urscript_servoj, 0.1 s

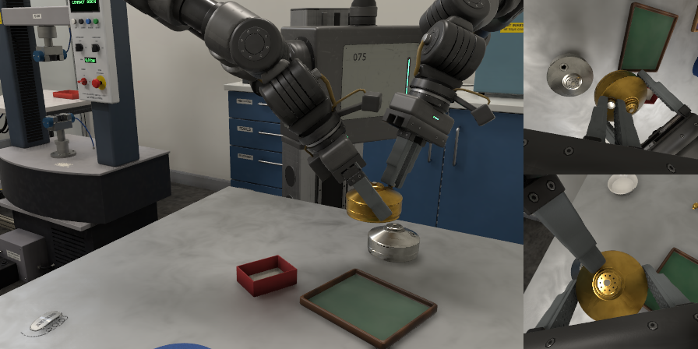R joints -39 127 25 120 -20 18 90, 501 -280 111, 25 56 -79, 91 -41 0, 84. L joints 119 -21 -115 66 -36 35 -149, 500 -246 140, -1 -42 -91, 22 -88 41, 11. Torso joints 640. Base. Camera 1075 -723 374, -87 39 -30, 41 91 -1
servoj([-0.6870, 2.2180, 0.4431, 2.0911, -0.3421, 0.3202, 1.5721]) # right
rq_move(61) # right
servoj([2.0780, -0.3733, -2.0036, 1.1506, -0.6324, 0.6166, -2.6056]) # left
rq_move(230) # left
set_torso([0.640])
set_base([0.000, 0.000, 0.0000])

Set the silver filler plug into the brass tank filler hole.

servoj([-0.6850, 2.2146, 0.4427, 2.0898, -0.3418, 0.3234, 1.5736]) # right
rq_move(83) # right
servoj([2.0820, -0.3745, -2.0095, 1.1548, -0.6246, 0.6130, -2.6673]) # left
rq_move(195) # left
set_base([0.000, 0.000, -0.0002])
